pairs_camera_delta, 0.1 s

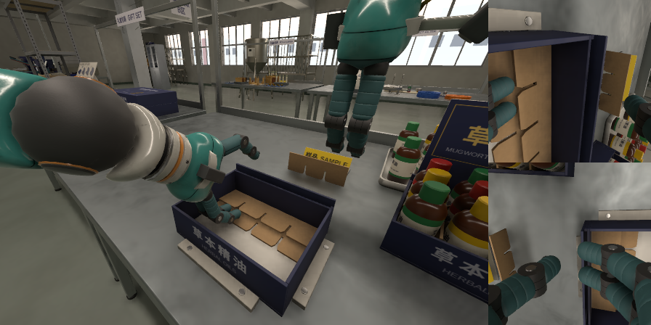R 137 -32 248, 11 81 57, -61 51 -60, 14, tips 0 -16 145, 12 15 147, -12 15 147. L -6 35 342, 51 26 82, 38 -92 6, 90, tips 0 54 146, 12 -53 147, -12 -53 147. Base. Head 6 27. Camera 251, 0 -89 -45

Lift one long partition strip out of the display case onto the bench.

R: position x=+0 y=+0 z=+0 grip=+1 thumb thumb_x=+0 thumb_y=+0 thumb_z=+0 index index_x=+0 index_y=+1 index_z=+0 middle middle_x=+0 middle_y=+0 middle_z=+0 | L: position x=+2 y=+0 z=+2 thumb thumb_x=+0 thumb_y=+0 thumb_z=+0 index index_x=+0 index_y=+0 index_z=+0 middle middle_x=+0 middle_y=+0 middle_z=+0 | base forward=+0 left=+0 turn_left=+0.0
